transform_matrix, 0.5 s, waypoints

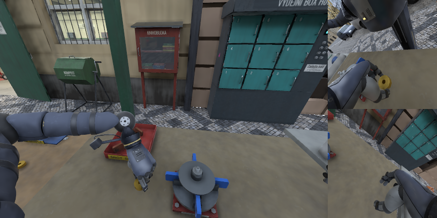R 450 -330 1011, 0 0 -100, 99 17 0, 52, tips 15 13 124, 24 80 126, 7 80 125, -10 40 66, -21 39 59. L 360 199 898, 0 0 -100, 53 85 0, 23, tips 15 -20 124, 15 -72 125, 6 -44 63, -10 -42 56, -22 -42 51. Base. Camera 136 31 1342, 82 30 -48, 34 -94 0
right matrix: -0.170 0.986 0.000 0.450 0.986 0.170 -0.005 -0.330 -0.004 -0.001 -1.000 1.011; gripper: 0.052; thumb: 0.015 0.013 0.124; index: 0.024 0.080 0.126; middle: 0.007 0.080 0.125; ring: -0.010 0.040 0.066; little: -0.021 0.039 0.059
left matrix: -0.847 0.531 0.000 0.360 0.531 0.847 0.003 0.199 0.002 0.003 -1.000 0.898; gripper: 0.023; thumb: 0.015 -0.020 0.124; index: 0.015 -0.072 0.125; middle: 0.006 -0.044 0.063; ring: -0.010 -0.042 0.056; little: -0.022 -0.042 0.051
base: 0.000 0.000 0.000

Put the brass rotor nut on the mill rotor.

right matrix: -0.170 0.986 0.000 0.450 0.985 0.170 -0.004 -0.331 -0.004 0.000 -1.000 1.011; index: 0.024 0.080 0.125; middle: 0.006 0.081 0.125; ring: -0.010 0.041 0.066; little: -0.022 0.039 0.059
left matrix: -0.973 -0.233 -0.001 0.386 -0.233 0.973 0.001 0.136 0.001 0.001 -1.000 0.968; gripper: 0.008; thumb: 0.016 -0.038 0.120; index: 0.017 -0.055 0.121; middle: 0.006 -0.045 0.062; ring: -0.010 -0.043 0.055
